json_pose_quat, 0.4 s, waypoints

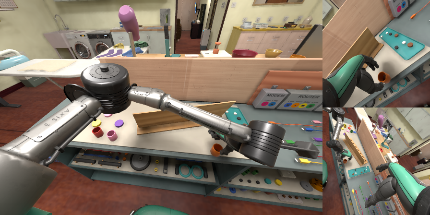R 376 -474 492, 1 0 -100, 71 70 1, 96, tips 15 -12 123, 24 105 124, 6 106 125, -10 40 66, -22 39 60. L 399 -149 82, 1 1 -100, -100 1 -1, 47, tips 15 -16 124, 24 -78 125, 6 -78 125, -10 -40 66, -21 -39 60. Base. Head 12 34. Camera 159 18 463, 71 17 -68, 20 -98 -3
{"right": {"position": [0.376, -0.474, 0.492], "rotation": [0.003, 0.387, 0.922, 0.001], "gripper": 0.096, "thumb": [0.015, -0.012, 0.123], "index": [0.024, 0.105, 0.124], "middle": [0.006, 0.106, 0.125], "ring": [-0.010, 0.040, 0.066], "little": [-0.022, 0.039, 0.060]}, "left": {"position": [0.399, -0.149, 0.082], "rotation": [0.007, -0.702, 0.712, 0.001], "gripper": 0.047, "thumb": [0.015, -0.016, 0.124], "index": [0.024, -0.078, 0.125], "middle": [0.006, -0.078, 0.125], "ring": [-0.010, -0.040, 0.066], "little": [-0.021, -0.039, 0.060]}, "base": [0.000, 0.000, 0.000], "head": [0.202, 0.586]}

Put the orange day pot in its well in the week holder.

{"right": {"index": [0.024, 0.106, 0.124], "middle": [0.005, 0.106, 0.125], "little": [-0.021, 0.039, 0.060]}, "left": {"position": [0.399, -0.149, 0.047], "gripper": 0.038, "thumb": [0.015, -0.021, 0.124], "index": [0.024, -0.071, 0.125], "middle": [0.006, -0.074, 0.125], "ring": [-0.010, -0.040, 0.067]}}
